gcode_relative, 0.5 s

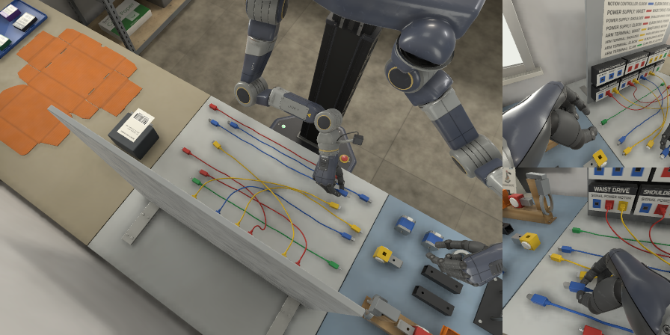R 317 219 40, 1 60 -80, 100 -2 0, 2, tips 15 34 124, 16 57 126, 6 44 64, -10 41 57, -22 41 52. L 426 466 271, -3 -62 -79, -95 26 -17, 12, tips 14 -28 124, 15 -66 126, 6 -43 74, -10 -40 66, -22 -39 60. Base. Camera 739 180 1056, -31 -23 -92, -54 84 -3

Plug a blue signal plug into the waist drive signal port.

T1 G91 G1 X35.9 Y4.0 Z44.0 A8.6 B10.0 C-8.5 S0.0
T1 M100 (middle) 0.1 1.1 -0.4
T1 M100 (ring) -0.9 0.9 -1.0
T2 G91 G1 X0.0 Y0.0 Z0.0 A0.0 B0.0 C0.0 S11.5
